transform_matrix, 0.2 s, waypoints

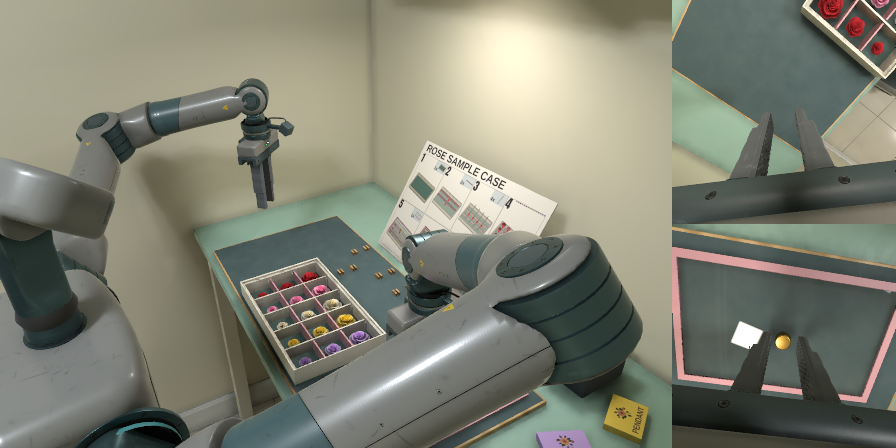R 543 -129 49, 0 0 -100, -99 13 0, 34. L 561 462 169, 0 0 -100, -80 -60 0, 30. Base. Camera 76 -582 727, 48 73 -49, 82 -57 -5
right matrix: -0.133 -0.991 0.004 0.543 -0.991 0.133 0.000 -0.129 -0.001 -0.004 -1.000 0.049; gripper: 0.034
left matrix: 0.598 -0.802 0.000 0.561 -0.802 -0.598 0.000 0.462 0.000 0.000 -1.000 0.169; gripper: 0.030
base: 0.000 0.000 0.000

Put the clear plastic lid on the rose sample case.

right matrix: -0.133 -0.991 -0.003 0.545 -0.991 0.133 0.005 -0.129 -0.005 0.004 -1.000 0.033
left matrix: 0.598 -0.802 -0.001 0.561 -0.802 -0.598 0.000 0.462 -0.001 0.000 -1.000 0.169
